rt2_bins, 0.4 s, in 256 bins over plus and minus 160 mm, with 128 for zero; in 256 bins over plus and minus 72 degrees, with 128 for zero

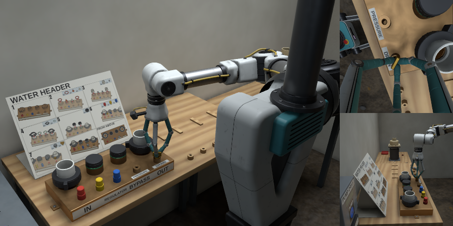R 523 -130 81, 0 0 -100, 71 -70 0, 6, tips 0 -10 199, 5 6 200, -7 6 198. Base. Camera -284 510 787, 67 -58 -47, -65 -76 1

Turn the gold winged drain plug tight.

0 129 128 139 128 128 140 239 128 121 130 134 135 130 126 133 129 128 128 128
